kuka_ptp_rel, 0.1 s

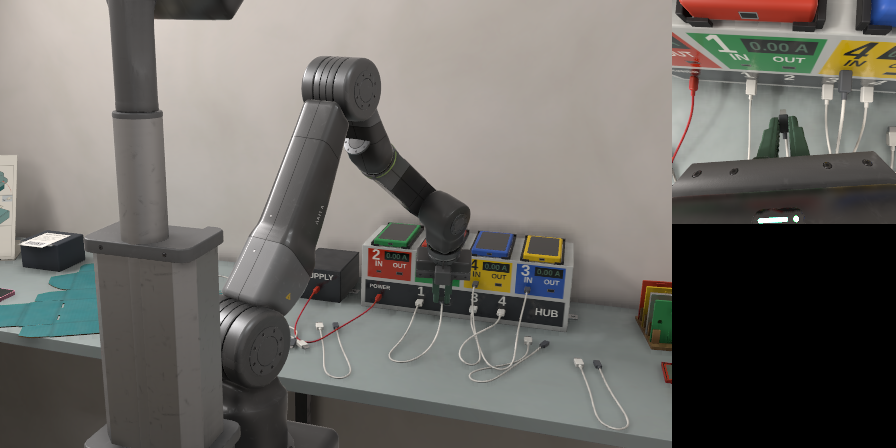R joints 19 42 81 20 36 -42, 616 -214 76, 42 6 -91, 15 -99 0, 11. Torso joints 451. Base. Camera -848 -440 641, 92 29 -27, 31 -95 1

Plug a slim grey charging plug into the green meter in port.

PTP_REL {A1 -2.03, A2 -0.74, A3 0.05, A4 -3.20, A5 -0.33, A6 6.39}
GRIP(0.0)
